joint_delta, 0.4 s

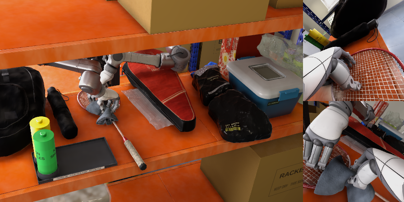R joints 68 66 -70 106 121 -63 -50, 557 -212 37, -14 -2 -99, -10 99 0, 10, tips 15 27 134, 25 51 135, 7 54 136, -11 51 131. L joints 66 14 -75 117 42 -70 43, 428 -212 22, 1 0 -100, -33 95 -1, 62, tips 12 -11 134, 25 -90 135, 6 -89 135, -11 -91 131. Torso joints 690. Base. Camera 1932 -746 1064, -73 41 -55, 45 89 5

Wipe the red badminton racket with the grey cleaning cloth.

R498500500488484530532490t507549477i493476486m498484491r500496498 L495500496494500505497501t500498499i501499501m500495502r500500500 B500500500
